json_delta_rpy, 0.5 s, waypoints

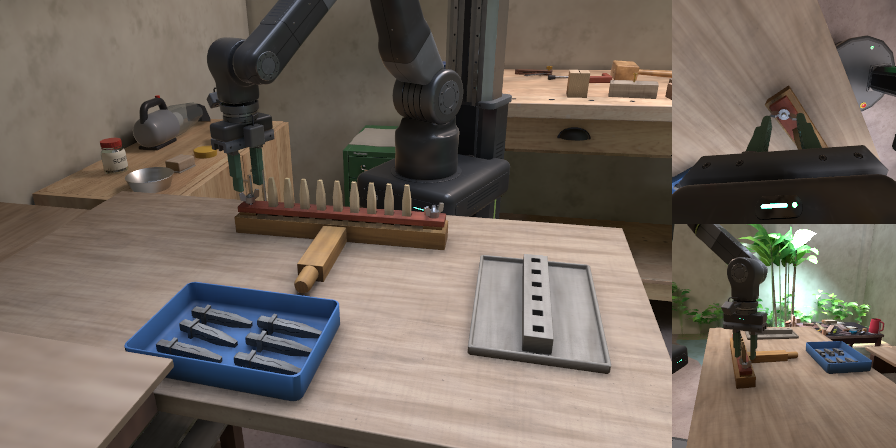R 504 -116 97, 0 0 -100, -100 5 0, 36. Base. Camera 1161 692 469, -68 -61 -41, -65 76 -4

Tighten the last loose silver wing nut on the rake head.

{"arm": {"position": {"x": -0.4, "y": -0.1, "z": -8.8}, "rotation": {"roll": 0.2, "pitch": 0.1, "yaw": 64.0}}, "base": {"forward": -0.3, "left": 0.2, "turn_left": 0.0}}
